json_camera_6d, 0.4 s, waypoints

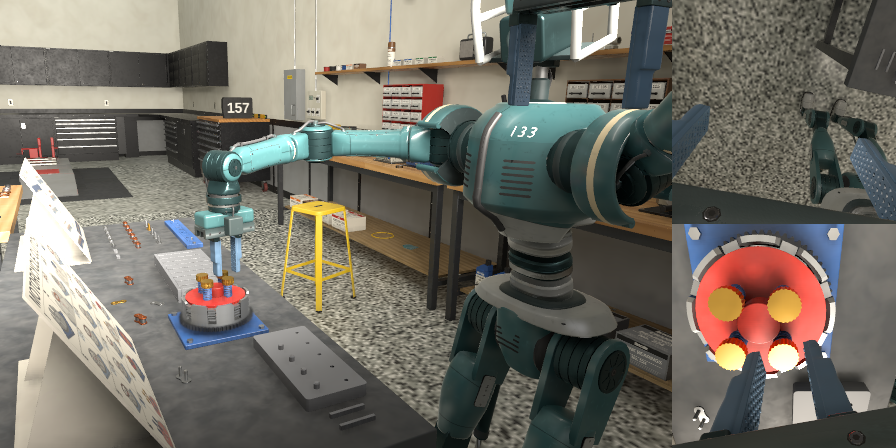R -224 90 1087, -1 97 23, 75 -15 64, 31. L 206 -115 463, -1 97 23, -46 -21 86, 110. Base. Camera 1355, 1 -97 -23
{"right": {"position": [-0.224, 0.090, 1.087], "rotation": [-0.661, -0.178, 0.729, 0.750, -0.147, 0.645], "gripper": 0.031}, "left": {"position": [0.206, -0.115, 0.463], "rotation": [-0.889, 0.096, -0.447, -0.457, -0.213, 0.863], "gripper": 0.110}, "base": [0.000, 0.000, 0.000]}

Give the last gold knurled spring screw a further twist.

{"right": {"position": [-0.239, 0.083, 1.115], "rotation": [-0.999, 0.003, -0.048, -0.047, -0.233, 0.971], "gripper": 0.031}, "left": {"position": [0.206, -0.115, 0.463], "rotation": [-0.889, 0.096, -0.447, -0.458, -0.213, 0.863], "gripper": 0.110}, "base": [0.000, 0.000, 0.000]}
